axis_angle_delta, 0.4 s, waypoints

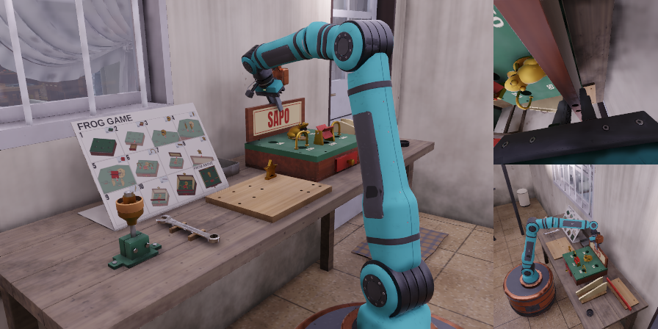R 744 334 982, 44 -32 -84, 58 81 0, 16. Base. Camera -898 235 1224, 95 13 -28, 13 -99 -3

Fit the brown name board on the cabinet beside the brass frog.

position: 0.0 0.0 -0.6; rotation: 0.00 -0.25 0.97 0.5; gripper: 0.0
base: 0.0 0.0 0.0
